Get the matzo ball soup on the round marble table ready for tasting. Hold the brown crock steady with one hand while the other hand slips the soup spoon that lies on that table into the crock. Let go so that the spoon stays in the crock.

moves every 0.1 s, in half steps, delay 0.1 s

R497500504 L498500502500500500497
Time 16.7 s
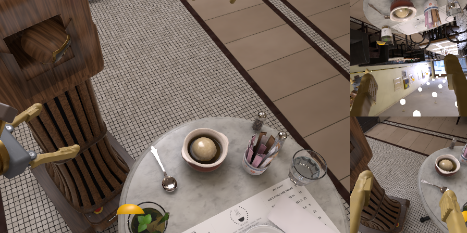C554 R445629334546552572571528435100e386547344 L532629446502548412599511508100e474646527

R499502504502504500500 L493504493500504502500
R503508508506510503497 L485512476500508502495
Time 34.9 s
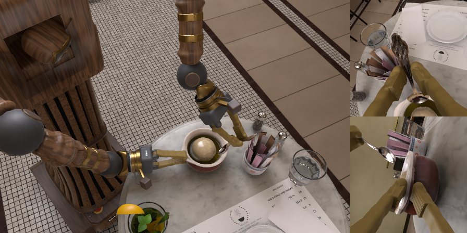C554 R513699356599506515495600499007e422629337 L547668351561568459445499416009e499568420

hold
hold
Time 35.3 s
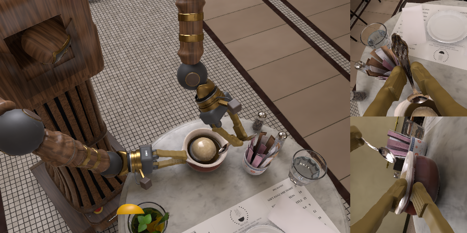C554 R513699356599506515494600499007e422629337 L547668352561568459445499416009e499568420

L497518508502500500500
L495536509
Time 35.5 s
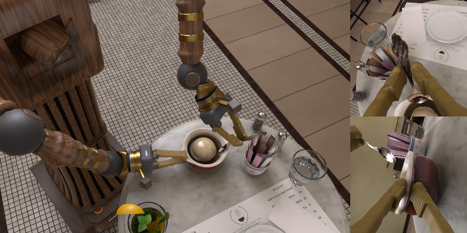C554 R513699356599506515494600499007e422629337 L547669352561568459445499416009e499568420

L492552511
L491554511
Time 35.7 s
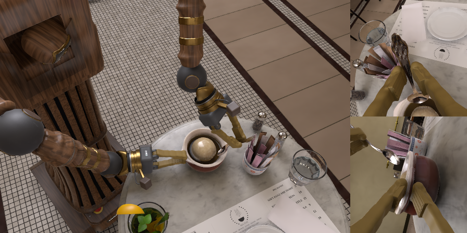C554 R513699356599506515494600499007e422629337 L547674352561568460445499416009e501571419

L488554513502500502500
L488552513505500507500
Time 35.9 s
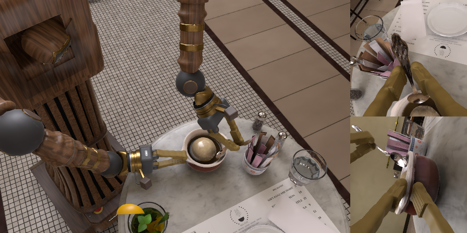C554 R513699356599506515494600499007e422629337 L546677353561569460445499416009e503575418

L491548511507500509500e499546460
L493546509509500511500
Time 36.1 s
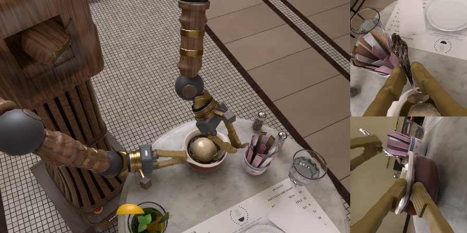C554 R513699356599506515495600499007e422629337 L546682353559571461445500416009e504577417

L493540509510498513500
L494536511512498516500
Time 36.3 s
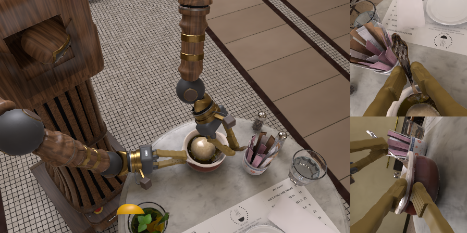C554 R513699356599506515495600499007e422629337 L545686353556575464445500416009e503579415

L494534515514498518500
L494532515514500518500
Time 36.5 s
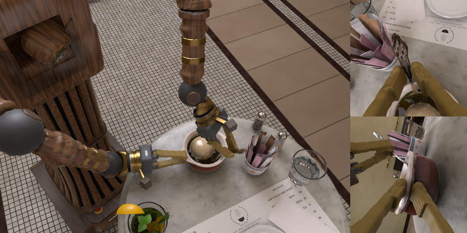C554 R513699356599505515495600499007e422629337 L545689354552579467445500416009e502579413

L494530517512498518500
L492524515510498515500
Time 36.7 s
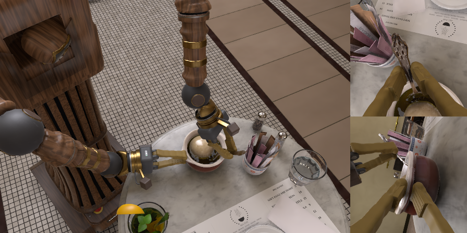C554 R513699356599505515495600499007e422629337 L545691354548582469445500416009e501580411

L492516513
hold
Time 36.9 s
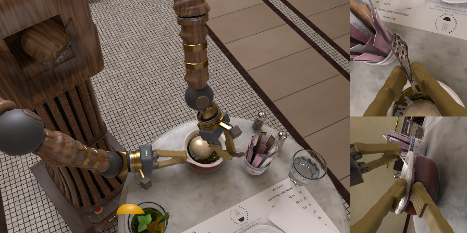C554 R513699356599505515495600499007e422629337 L545693354545584471446500416009e499580408

hold
L496506518
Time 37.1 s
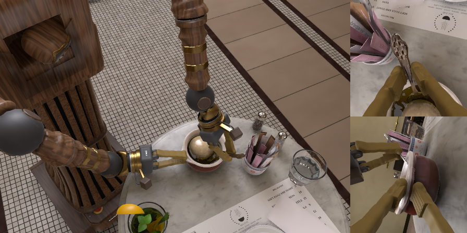C554 R513699356599505515495600499007e422629337 L545693354545584471446500416009e498580408

hold
hold
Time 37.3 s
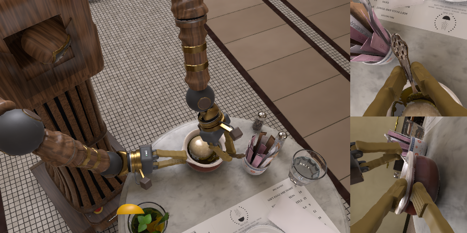C554 R513699356599505515495600499007e422629337 L545693354545584471446500416009e498580408

hold
hold
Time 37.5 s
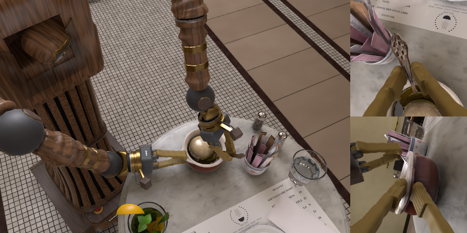C554 R513699356599505515495600499007e422629337 L545693354545585471446500416009e498580408

hold
hold
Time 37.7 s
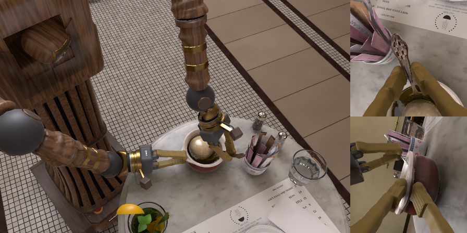C554 R513699356599505515495600499007e422629337 L545693354545585471446500416009e498580408

hold
hold
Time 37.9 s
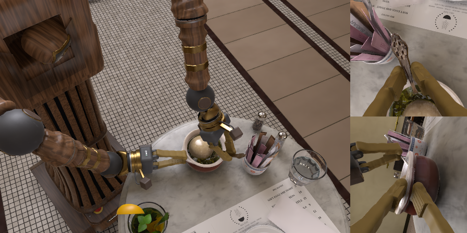C554 R513699356599505515495600499007e422629337 L545693354545585471446500416009e498580408

hold
hold
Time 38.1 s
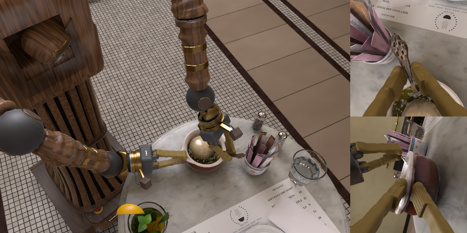C554 R513699356599506515495600499007e422629337 L545693354545585471446500416009e498580408

hold
hold
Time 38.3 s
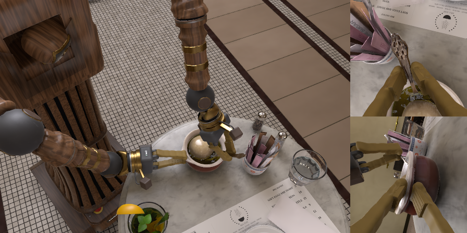C554 R513699356599506515495600499007e422629337 L545693354545585471446500416009e498580408

hold
hold
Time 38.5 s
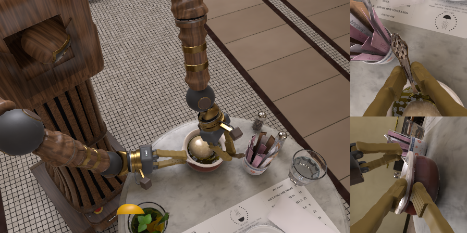C554 R513699356599506515495600499007e422629337 L545693354545585471446500416009e498580408

hold
hold
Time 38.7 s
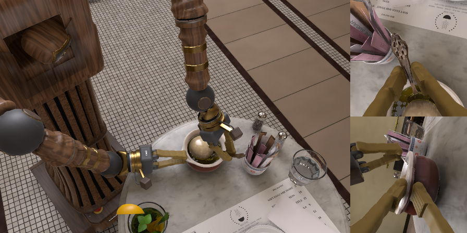C554 R513699356599506515495600499007e422629337 L545693354545585471446500416009e498580408

hold
hold
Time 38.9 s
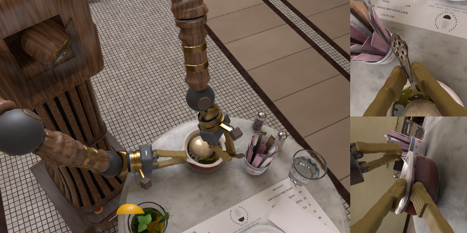C554 R513699356599506515495600499007e422629337 L545693354545585471446500416009e498580408

L494504515502500500520
hold
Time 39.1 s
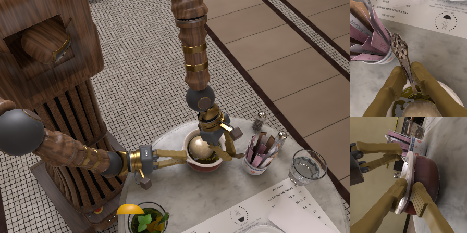C554 R513699356599506515495600499007e422629337 L545693354545585471446500416010e498580408

hold
L496502514
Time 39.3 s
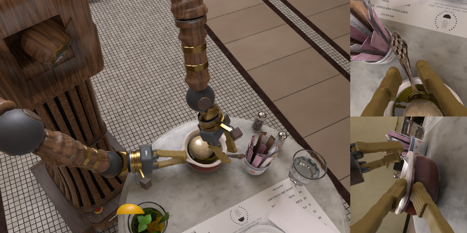C554 R513699356599506515495600499007e422629337 L545693354545585471445500416029e498580407

hold
hold
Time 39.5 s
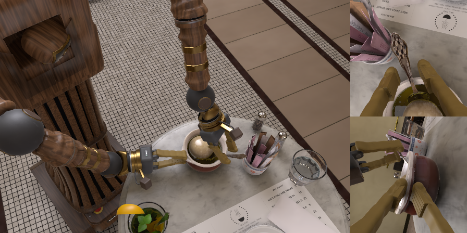C554 R513699356599506515495600499007e422629337 L545693354545585471445500416029e498580407

L494504515500498500503
L487494519
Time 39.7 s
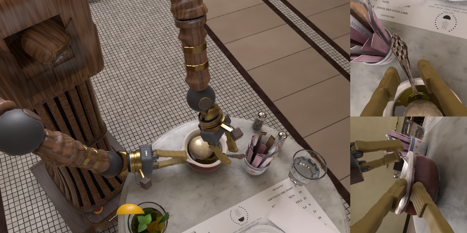C554 R513699356599506515495600499007e422629337 L545693354545585471445500416032e498580407

L479478525500498500505e475496479
L470450532
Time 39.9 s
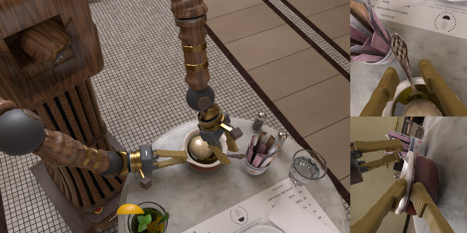C554 R513699356599505515495600499007e422629337 L544691354545585471446500416037e497578408

R496496503500500498519 L461422537502500500506
L459402539
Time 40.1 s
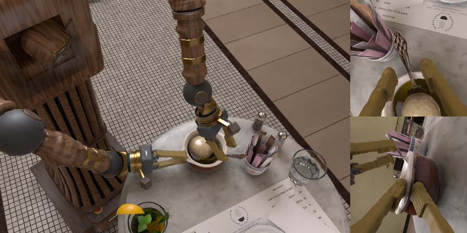C554 R514699356599505515495600499008e422629337 L541685356545584471446500416043e495572410

L461394539e393428472
R488496500 L467408536e377446454
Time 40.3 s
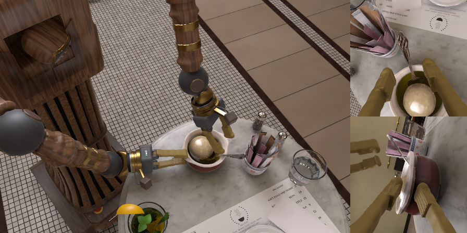C554 R513699356599505515495600499026e422629337 L538676358545585471445500417043e489564412

R474496499500500500503 L476428531e377474439
R452492496 L483456524500496500500
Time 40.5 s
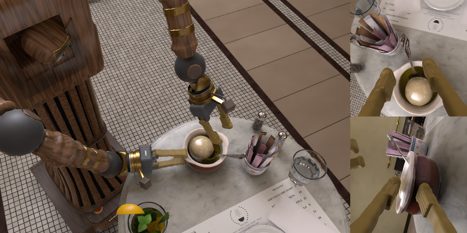C554 R512699356599505515496600499029e422629336 L536668359545585471445500417043e480558411

R430488493500500502508 L489480521500496500503
R417480489 L494498517500498500500
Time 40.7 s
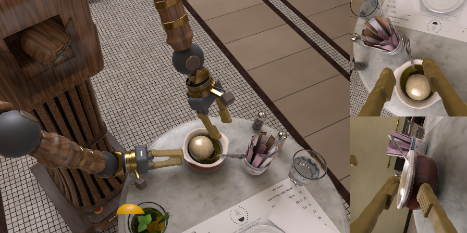C554 R507698355599505515495600499038e421627333 L535665360545585471446500416046e474556409

R415472489500500500503
R426470492
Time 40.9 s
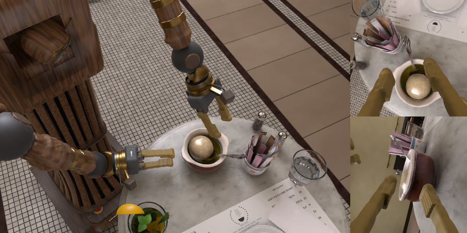C554 R500696354599506515494600499040e419623330 L535664360545585471446500416046e473556409

R444472495
R464482497
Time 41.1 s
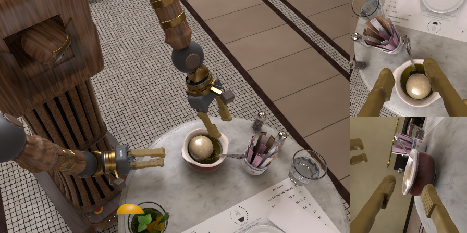C554 R495694353599506515494600499041e417620327 L535665360545585471446500416046e473556409

R480490499
hold
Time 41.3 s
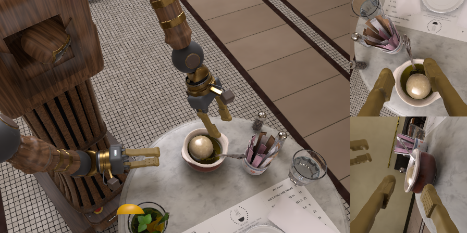C554 R493693353599505515495600499041e416619327 L535665360545585471446500416046e473556409

hold
hold
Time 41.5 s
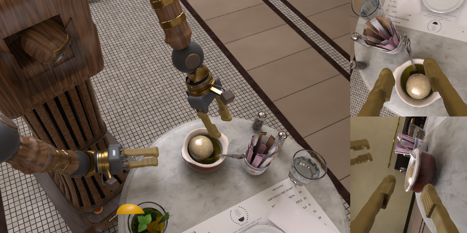C554 R492693353599505515495600499041e416619326 L535665360545585471446500416046e473556409

hold
hold
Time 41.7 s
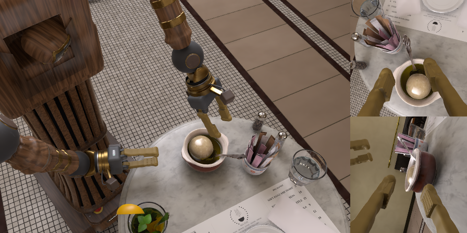C554 R492693353599505515495600499041e416619326 L535665360545585471446500416046e473556409

hold
L496510514
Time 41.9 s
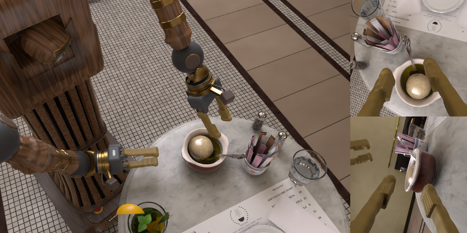C554 R492693353599505515495600499041e416619326 L535665360545585471446500416046e473556409

hold
hold
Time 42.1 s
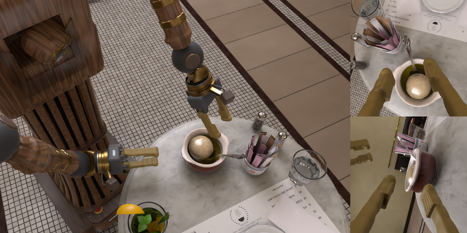C554 R492693353599505515495600499041e416619326 L535665360545585471446500416046e473556409

hold
hold
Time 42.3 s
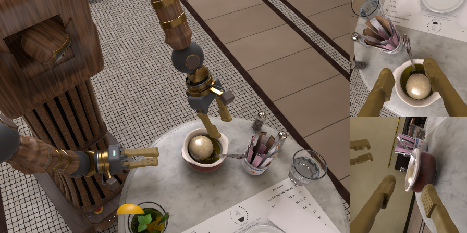C554 R492693353599505515495600499041e416619326 L535665360545585471446500416046e473556409

hold
hold
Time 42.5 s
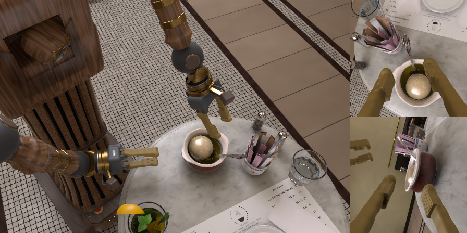C554 R492693353599505515495600499041e416619326 L535665360545585471446500416046e473556409

hold
hold
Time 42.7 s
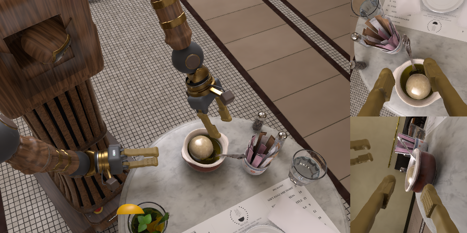C554 R492693353599505515495600499041e416619326 L535665360545585471446500416046e473556409

hold
hold
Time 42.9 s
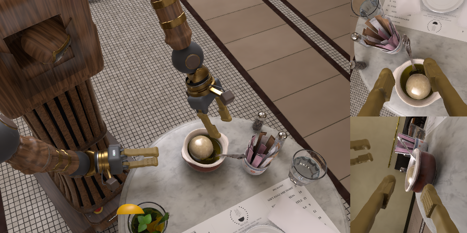C554 R492693353599505515495600499041e416619326 L535665360545585471446500416046e473556409

hold
hold
